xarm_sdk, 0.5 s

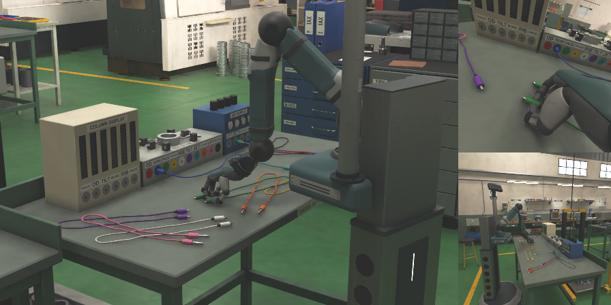R 407 252 -3, -1 44 -90, 100 2 0, 0, tips 18 35 106, 19 57 107, 6 44 66. Base. Camera -1195 1536 767, 73 -62 -28, -65 -76 0
arm.set_servo_cartesian([406.7, 251.8, -2.8, 180.0, -26.0, 91.3])
arm.set_gripper_position(0)
arm.move_thumb(18.3, 35.1, 105.6)
arm.move_index(18.6, 56.6, 107.3)
arm.move_middle(6.3, 43.7, 65.5)
base.move(0.0, 0.0, 0.0)

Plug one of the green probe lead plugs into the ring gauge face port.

arm.set_servo_cartesian([442.3, 250.6, 74.0, 189.3, -30.3, 74.9])
arm.move_thumb(19.2, 45.1, 100.3)
arm.move_index(21.3, 45.1, 101.0)
arm.move_middle(6.3, 44.6, 61.3)
